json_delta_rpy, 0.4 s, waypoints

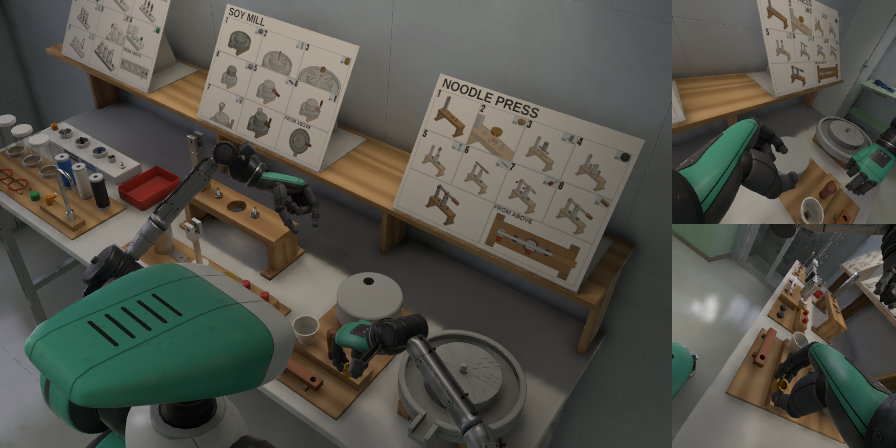R 438 7 89, 1 6 -100, 9 99 6, 17, tips 15 30 125, 24 61 126, 6 63 125, -9 41 59, -21 41 53. L 564 227 265, -26 -67 -70, -93 37 0, 18, tips 15 -24 124, 15 -69 126, 7 -43 74, -10 -41 66, -21 -39 60. Base. Camera -216 -482 1120, 61 48 -63, 63 -78 0

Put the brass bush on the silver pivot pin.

{"right": {"position": {"x": 21.4, "y": -33.2, "z": 70.9}, "rotation": {"roll": 0.2, "pitch": 0.3, "yaw": -10.5}, "grip": 0.01, "thumb": {"thumb_x": 2.2, "thumb_y": 9.4, "thumb_z": -2.5}, "index": {"index_x": -0.9, "index_y": -7.1, "index_z": -2.0}, "middle": {"middle_x": 0.0, "middle_y": -3.6, "middle_z": -1.0}, "ring": {"ring_x": -1.0, "ring_y": 0.9, "ring_z": -1.9}, "little": {"little_x": 0.3, "little_y": 0.4, "little_z": -0.8}}, "left": {"position": {"x": 0.1, "y": -0.6, "z": -0.5}, "rotation": {"roll": 0.3, "pitch": -0.5, "yaw": 0.0}, "thumb": {"thumb_x": 0.1, "thumb_y": -0.2, "thumb_z": 0.0}, "index": {"index_x": -0.7, "index_y": 0.5, "index_z": 0.1}, "middle": {"middle_x": 0.0, "middle_y": -0.1, "middle_z": 0.2}, "ring": {"ring_x": 0.0, "ring_y": -0.1, "ring_z": 0.0}, "little": {"little_x": 0.2, "little_y": 0.1, "little_z": 0.0}}}
